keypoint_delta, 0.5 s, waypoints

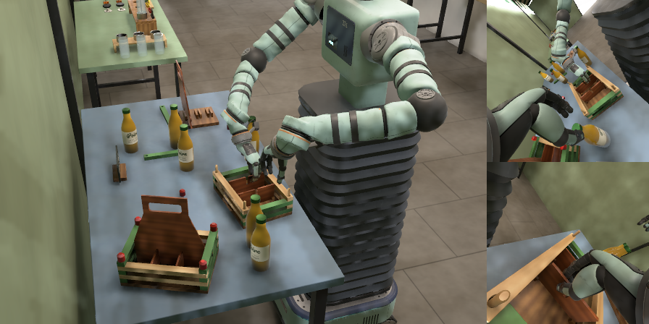R 24 955 1388, -2 100 -5, 49 -3 -87, 0, tips 13 32 104, 18 45 105, 3 44 105. L 73 776 1139, 0 100 0, 54 0 -84, 34, tips 13 -16 105, 18 -62 106, 4 -63 106. Base. Camera 1019, 0 54 84, 100 1 0

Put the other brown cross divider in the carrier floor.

R500506500t503514494i499492497m500495498 L500500500502500496497500504t500500500i500500500m500500500
